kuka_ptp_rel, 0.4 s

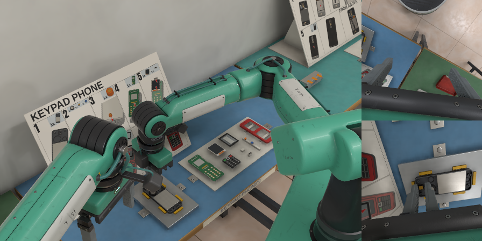R joints 82 52 -84 113 85 -91 -10, 533 -239 45, 0 0 -100, -94 33 0, 13. L joints 110 30 -81 115 -66 99 -91, 435 71 267, 0 0 -100, 0 100 0, 110. Torso joints 524. Camera 61 505 987, 35 -68 -64, -89 -46 0

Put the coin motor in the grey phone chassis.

R: PTP_REL {A1 0.41, A2 12.40, A3 0.79, A4 6.65, A5 1.81, A6 0.03, A7 -5.67}
R: GRIP(14.2)
L: PTP_REL {A1 -0.24, A2 0.08, A3 -0.16, A4 0.16, A5 -0.28, A6 -0.19, A7 -0.02}
SET_torso({t1 2.6})
